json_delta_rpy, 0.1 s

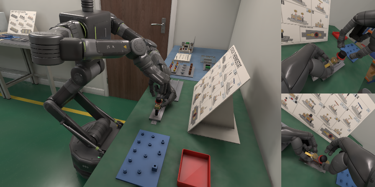R 509 -299 102, 0 0 -100, 100 -2 0, 30, tips 15 24 124, 24 69 126, 6 69 125, -10 41 66, -21 39 60. L 513 -265 33, -32 -82 -47, -93 36 0, 6, tips 16 -32 125, 16 -61 125, 7 -44 66, -10 -42 58, -22 -41 53. Base. Camera 628 -962 491, -25 83 -50, 95 30 1

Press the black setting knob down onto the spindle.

{"right": {"position": {"x": 0.4, "y": -1.2, "z": -4.8}, "rotation": {"roll": -0.2, "pitch": -0.4, "yaw": -0.5}}, "left": {"grip": 0.00}}
